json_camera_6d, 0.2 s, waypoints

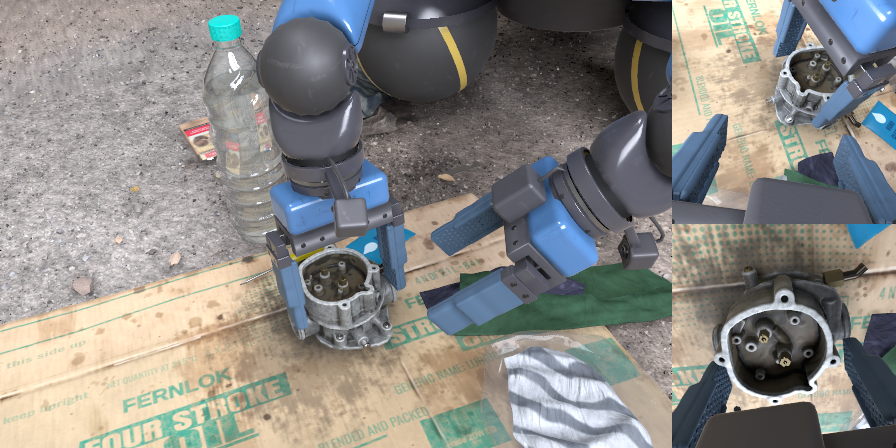R 10 65 623, 15 85 51, 90 -33 28, 94. L 99 45 565, -70 49 52, 14 -62 77, 89. Camera 491, -9 -78 -62
{"right": {"position": [0.010, 0.065, 0.623], "rotation": [-0.404, -0.421, 0.812, 0.903, -0.326, 0.281], "gripper": 0.094}, "left": {"position": [0.099, 0.045, 0.565], "rotation": [-0.703, -0.612, -0.363, 0.143, -0.621, 0.771], "gripper": 0.089}}

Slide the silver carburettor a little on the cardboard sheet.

{"right": {"position": [0.010, 0.065, 0.623], "rotation": [-0.404, -0.421, 0.812, 0.903, -0.326, 0.280], "gripper": 0.054}, "left": {"position": [0.099, 0.045, 0.565], "rotation": [-0.703, -0.612, -0.363, 0.143, -0.621, 0.771], "gripper": 0.089}}
